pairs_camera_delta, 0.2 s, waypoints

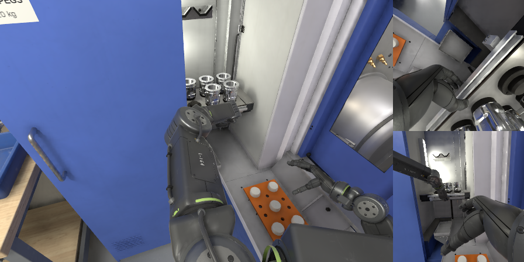R 324 156 660, -76 25 59, 6 -89 45, 81, tips 13 -10 103, 18 89 104, 3 90 105, -11 90 102, -24 88 86. L 96 -77 926, -11 -51 86, -4 -86 -51, 33, tips 13 -17 104, 18 -62 105, 3 -62 105, -10 -62 102, -23 -64 92. Base. Camera 1478, -2 -76 -64

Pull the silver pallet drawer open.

R: position x=+0 y=+0 z=+0 rotation rx=+0.0 ry=+0.3 rz=+0.0 thumb thumb_x=+0 thumb_y=+0 thumb_z=+0 index index_x=+0 index_y=+0 index_z=+0 middle middle_x=+0 middle_y=+0 middle_z=+0 ring ring_x=+0 ring_y=+0 ring_z=+0 little little_x=+0 little_y=+0 little_z=+0 | L: position x=-7 y=-13 z=+15 rotation rx=-0.3 ry=+0.8 rz=-0.1 grip=+1 thumb thumb_x=+0 thumb_y=+0 thumb_z=+0 index index_x=+0 index_y=+0 index_z=+0 ring ring_x=+0 ring_y=+0 ring_z=+0 | base forward=+0 left=-1 turn_left=+0.0
